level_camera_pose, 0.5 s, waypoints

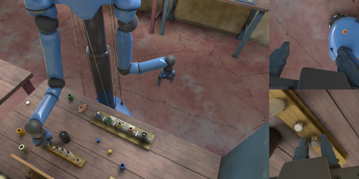R -491 1095 419, 0 100 0, -82 0 -57, 26. L 266 1055 900, 0 100 0, -95 0 -32, 94. Base. Camera 1135, 3 79 62, 100 -3 0
R377774355500600500418500443026 L566764475500600500405500468094 B500500500

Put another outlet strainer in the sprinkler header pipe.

R377774355500600500418500443009
